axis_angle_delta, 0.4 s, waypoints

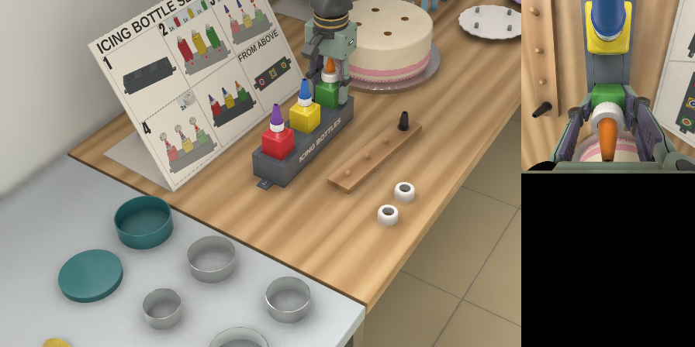R 734 104 77, 0 0 -100, 100 -2 0, 44. Base. Camera 176 1087 869, 45 -60 -66, -82 -56 -5

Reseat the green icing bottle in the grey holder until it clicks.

position: 0.0 0.0 0.9; rotation: 0.18 -0.98 0.03 0.2; gripper: 3.2
base: 0.0 0.0 0.0
